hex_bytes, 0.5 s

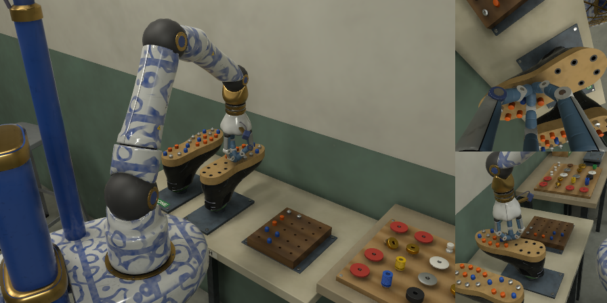R 10 688 1261, 0 100 0, -98 0 21, 0, tips 0 -5 142, 8 4 145, -9 5 145. Base. Camera 862, -1 47 88, 100 2 0

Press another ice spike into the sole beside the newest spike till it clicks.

7FE7FC741800800800FFF8006ED8AC9A98E297F6518EE986800800800
